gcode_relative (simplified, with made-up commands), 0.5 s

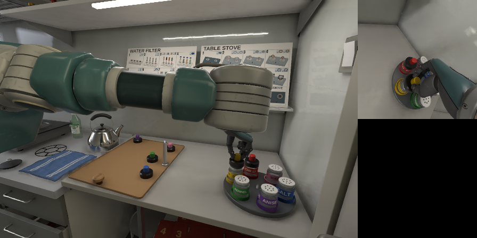R 478 -531 989, 0 0 -100, 41 -91 0, 16, tips 15 32 124, 24 62 125, 6 63 125, -11 43 56, -22 42 51. Base. Camera -174 -502 1303, 92 29 -27, 31 -95 0

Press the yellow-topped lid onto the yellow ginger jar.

G91 G1 X0.0 Y1.1 Z-28.9 A0.0 B0.0 C0.0 S0.6
